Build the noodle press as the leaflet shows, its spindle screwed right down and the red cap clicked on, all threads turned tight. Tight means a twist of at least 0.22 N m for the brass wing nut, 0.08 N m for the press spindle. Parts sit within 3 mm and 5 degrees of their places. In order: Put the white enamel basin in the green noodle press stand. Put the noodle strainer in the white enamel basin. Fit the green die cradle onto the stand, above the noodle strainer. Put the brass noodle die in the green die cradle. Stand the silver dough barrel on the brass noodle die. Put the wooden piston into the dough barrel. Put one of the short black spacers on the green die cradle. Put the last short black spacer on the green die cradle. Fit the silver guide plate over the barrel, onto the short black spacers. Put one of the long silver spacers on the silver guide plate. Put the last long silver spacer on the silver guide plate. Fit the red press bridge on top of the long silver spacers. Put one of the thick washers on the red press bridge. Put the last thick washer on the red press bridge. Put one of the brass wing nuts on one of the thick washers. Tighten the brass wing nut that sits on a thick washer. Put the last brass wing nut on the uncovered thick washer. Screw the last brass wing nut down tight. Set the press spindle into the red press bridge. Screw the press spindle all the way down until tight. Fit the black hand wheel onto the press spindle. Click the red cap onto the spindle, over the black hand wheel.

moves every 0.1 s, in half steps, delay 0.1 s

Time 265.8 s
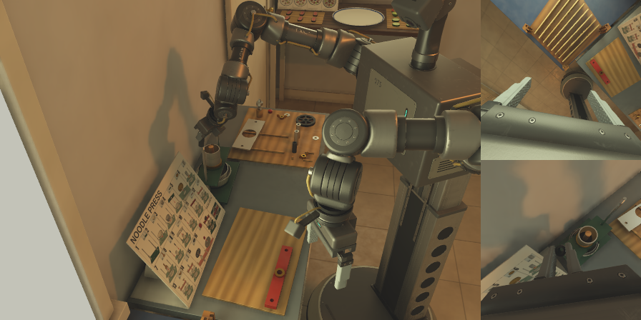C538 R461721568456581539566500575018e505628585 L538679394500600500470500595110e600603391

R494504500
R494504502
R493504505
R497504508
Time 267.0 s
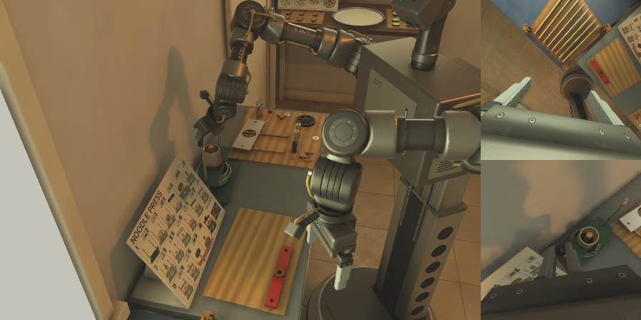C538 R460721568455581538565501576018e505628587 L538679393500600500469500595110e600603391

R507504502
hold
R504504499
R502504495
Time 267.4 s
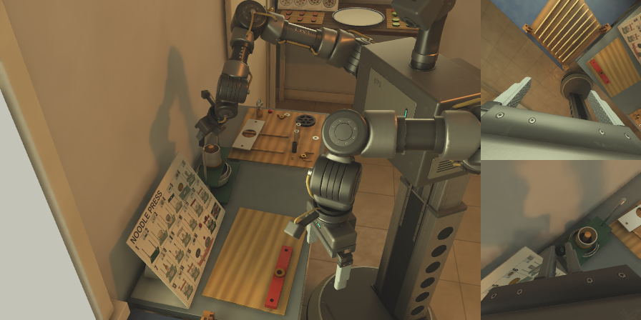C538 R462721569455580539565501576018e505628587 L538679394500600500469500595110e600603391

hold
R502504493
R502504493
R501504491
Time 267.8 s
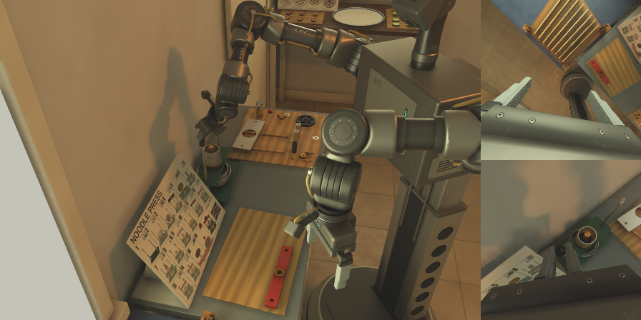C538 R462721568455580539566500575018e505628586 L538679394500600500470500595110e600603391

R500504494
R498504494
R497504497
R495504498
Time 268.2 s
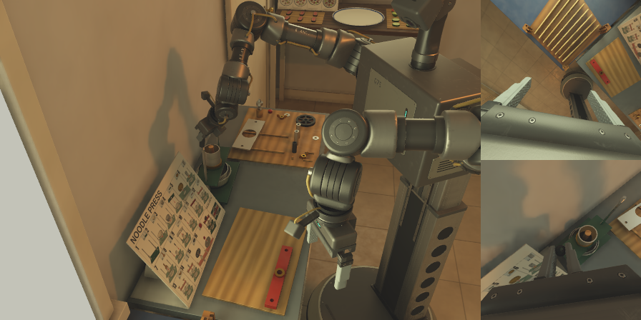C538 R462721567456581539566500575018e505628585 L538679394500600500469500595110e600603391

hold
R495504498
R493504498
R491504499
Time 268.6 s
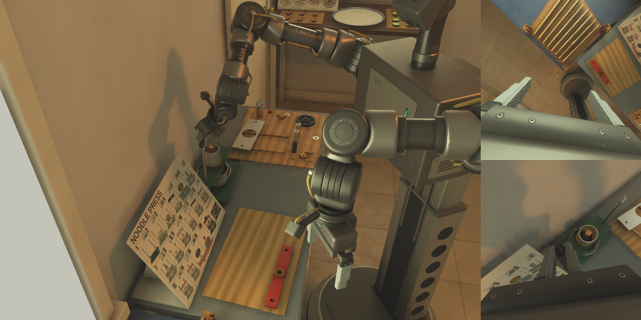C538 R461721567456581539566499575018e505628585 L538679394500600500469500595110e600603391

hold
R494506502
R493506503
R493504503
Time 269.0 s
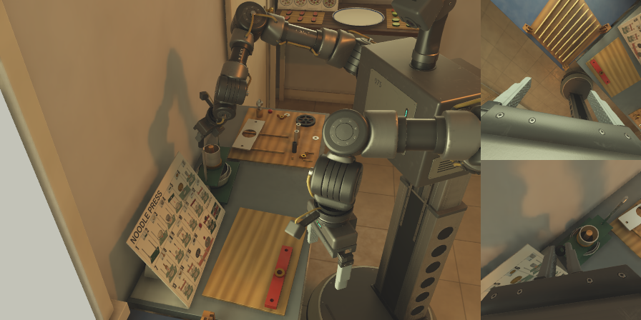C538 R461721567456581539566500576018e505628585 L538679394500600500469500595110e600603391

R493504505
R493504505
hold
R496504506
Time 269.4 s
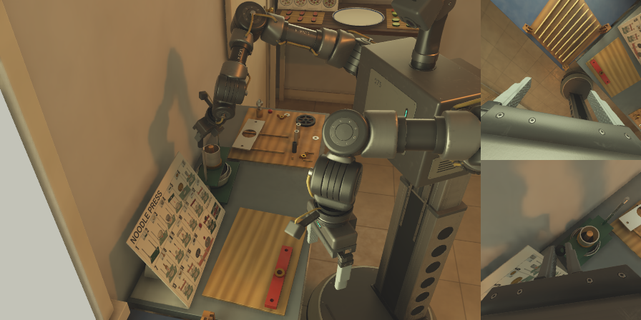C538 R460721567456581538566500576018e505628586 L538679394500600500469500595110e600603391

hold
R500504506
R500504506
R501506508
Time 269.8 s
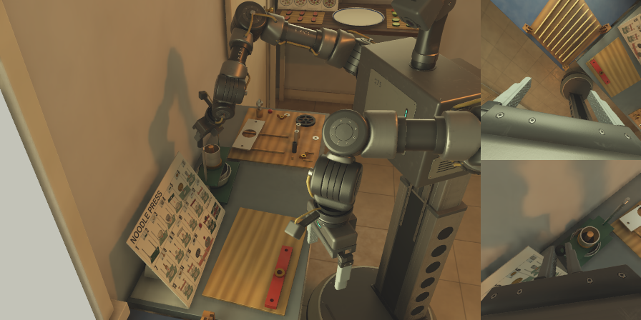C538 R460721568455581538565501576018e505628586 L538679394500600500469500595110e600603391

R501504508
R502504510
R504504509
hold
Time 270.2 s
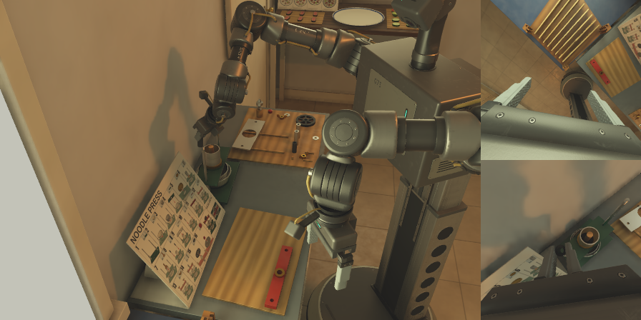C538 R460721568455581538565501576018e505628587 L538679393500600500469500595110e600603391

R502504506
R502504506
R503504503
R505504502
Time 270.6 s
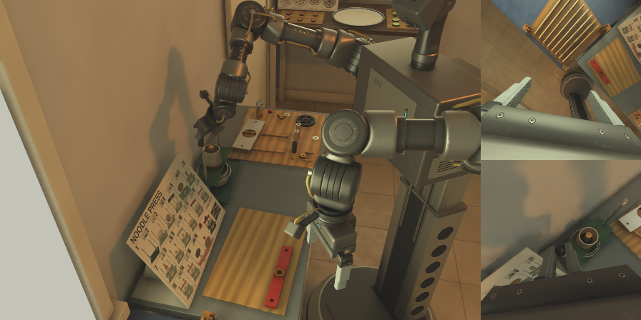C538 R460721569455581538565501576018e505628587 L538679394500600500469500595110e600603391

hold
R505506502
R506504500
R507504497
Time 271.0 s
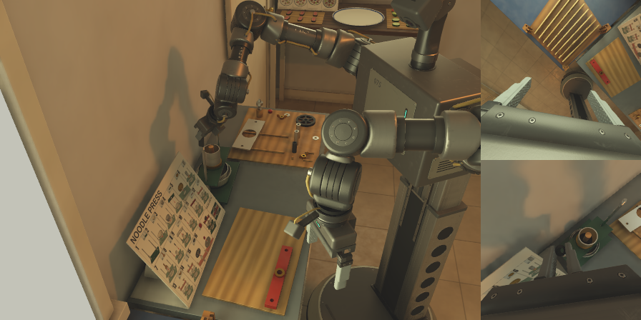C538 R461721569455580538566501576018e505628587 L538679394500600500469500595110e600603391

hold
hold
R502504499
R503504497
R502504495
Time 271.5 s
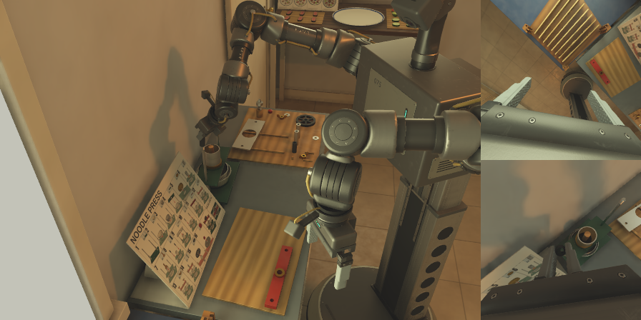C538 R462721568455580539566500576018e505628586 L538679394500600500470500595110e600603391

hold
R500504496
R500504496
R498504494
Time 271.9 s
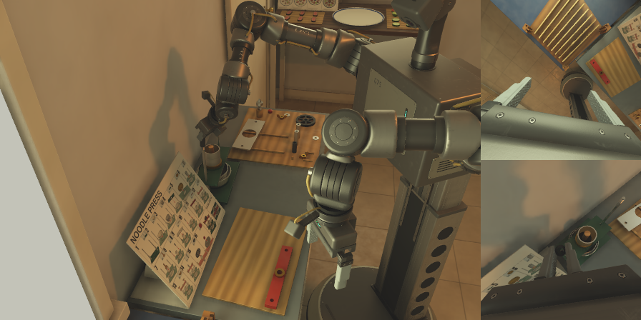C538 R462721568455581539566500575018e505628586 L538679394500600500469500595110e600603391

hold
R498504494
hold
R498504494
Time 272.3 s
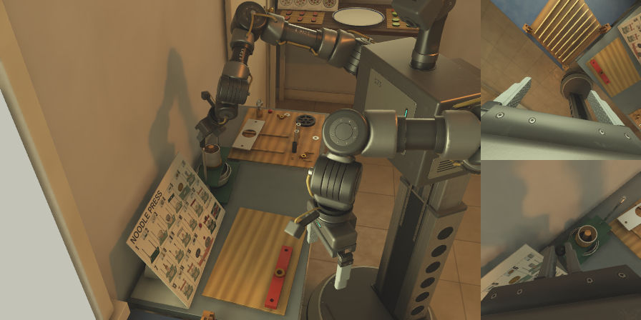C538 R462721567456581539566500576018e505628585 L538679394500600500469500595110e600603391

R498502501
hold
R499502503
R498504501500500500500
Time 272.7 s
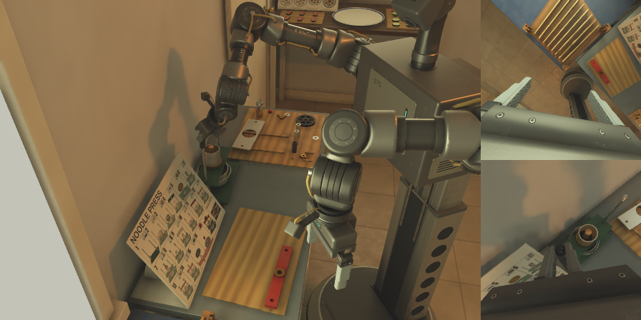C538 R462722567456581538566500576018e505629585 L538679394500600500469500595110e600603391

R500504500
R500504500
R500504500499500498500
R500504500
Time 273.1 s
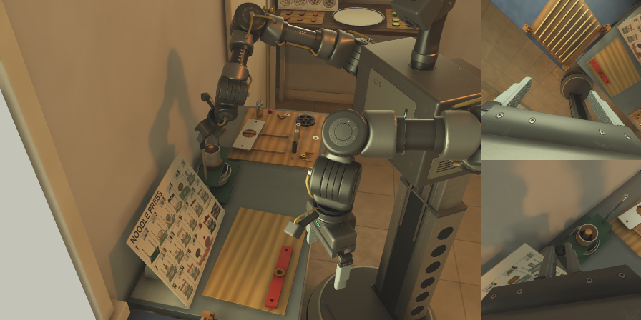C538 R462723567456581539566499575018e505629585 L538679394500600500469500595110e600603391

R501504502
R501504502
R500504500
R500504500
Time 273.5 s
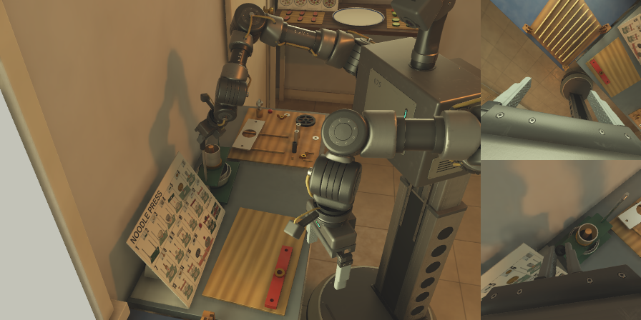C538 R462724567457582538566499575018e504630586 L538679394500600500469500595110e600603391

R500504500
R500504500
R500504500
R500504500
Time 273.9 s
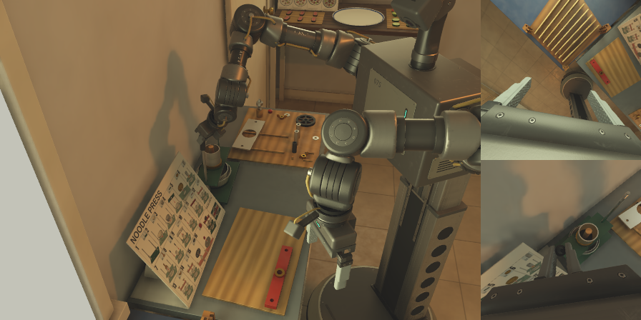C538 R462724567457582538566499575018e504630586 L538679394500600500469500595110e600603391

R500504500
R500504500
R500506500
hold
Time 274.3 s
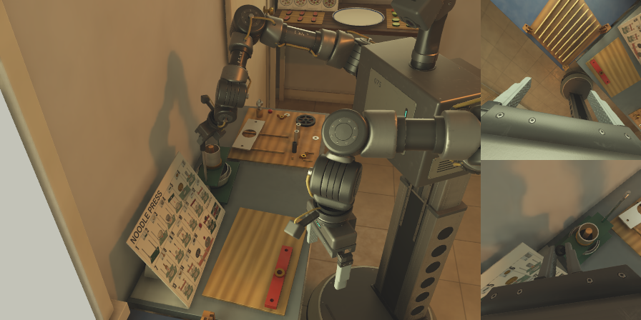C538 R462725567457581539566499575018e504631585 L538679394500600500469500595110e600603391

R500508500
R501506502502500499500
hold
R501504502
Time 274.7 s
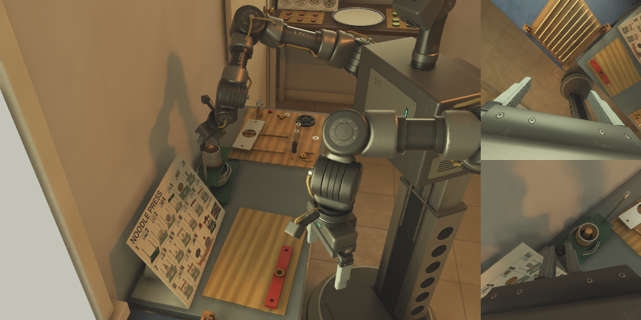C538 R462725567456581539566499575018e504631585 L538679394500600500469500595110e600603391

hold
R498502501
R498500501501500502500
R500502500
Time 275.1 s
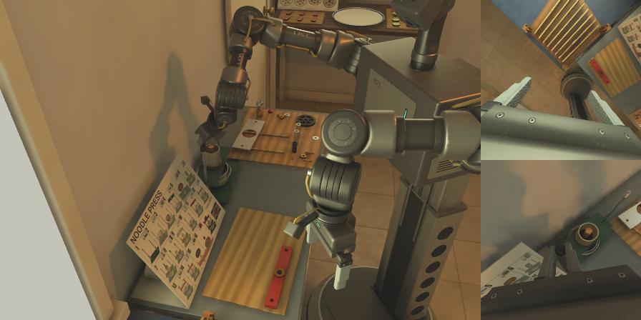C538 R462725567457581539566499575018e504631584 L538679394500600500469500595110e600603391

hold
R500504500500500500500
R498504501
R501504502
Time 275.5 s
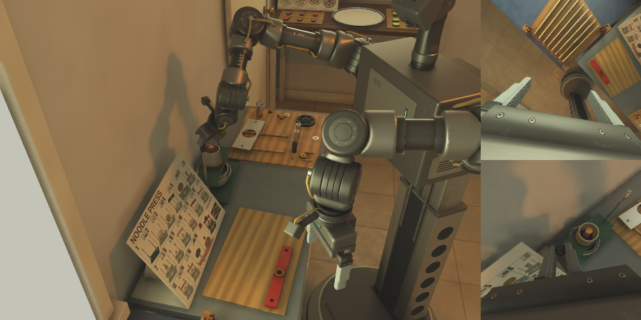C538 R462726567456581539566499575018e504632584 L538679394500600500469500595110e600603391

R501504502
R501504502
R500506500499502498500
hold
